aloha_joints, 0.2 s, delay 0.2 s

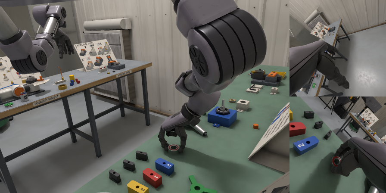R joints -42 26 110 60 -54 -80, 141 -285 16, 0 0 -100, 36 93 0, 35, tips 15 19 124, 22 69 126, 5 69 125, -11 40 66, -27 38 59. L joints 22 -5 102 -5 -87 -1, 574 244 294, 0 0 -100, -100 0 0, 96, tips 15 12 123, 26 -105 124, 5 -106 125, -16 -106 122, -40 -102 103. Torso joints 645. Base. Camera -494 -285 455, 93 12 -36, 10 -99 -8
[0.388, -0.085, 1.779, -0.082, -1.521, -0.017, 1.00, 0.015, 0.012, 0.123, 0.026, -0.105, 0.124, 0.005, -0.106, 0.125, -0.016, -0.106, 0.122, -0.040, -0.102, 0.103, -0.730, 0.445, 1.925, 1.053, -0.941, -1.400, 0.37, 0.015, 0.019, 0.124, 0.022, 0.069, 0.126, 0.005, 0.069, 0.125, -0.011, 0.040, 0.066, -0.027, 0.038, 0.059, 0.645, 0.000, 0.000, 0.000]

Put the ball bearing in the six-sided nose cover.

[0.389, -0.086, 1.778, -0.083, -1.520, -0.017, 1.00, 0.015, 0.012, 0.123, 0.026, -0.105, 0.124, 0.005, -0.106, 0.125, -0.016, -0.106, 0.122, -0.040, -0.102, 0.103, -0.737, 0.465, 1.947, 1.056, -0.940, -1.377, 0.18, 0.018, 0.049, 0.115, 0.022, 0.057, 0.122, 0.005, 0.055, 0.120, -0.011, 0.041, 0.061, -0.027, 0.038, 0.056, 0.645, 0.000, 0.000, 0.000]
